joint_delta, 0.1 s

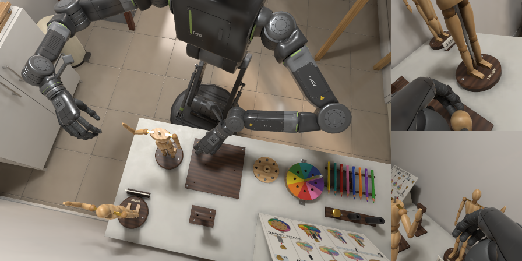R joints 74 54 -58 85 122 -57 -20, 536 -184 313, -6 57 -82, 68 62 38, 50, tips 15 14 125, 21 79 126, 4 80 125, -12 80 122, -27 82 109. L joints 69 58 -99 127 30 -48 80, 378 125 58, -6 -25 -97, -96 27 -1, 26, tips 16 -27 124, 23 -68 125, 6 -69 125, -10 -40 63, -21 -39 57. Torso joints 321. Base. Camera 645 222 1033, -30 -14 -94, -43 90 0

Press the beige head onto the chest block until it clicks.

R500500500500500500500501t500500500i500500500m500500500r500500500l500500500 L507501503506509494497486t500491498i499505499m500506498r500500497l500499498 B500500500
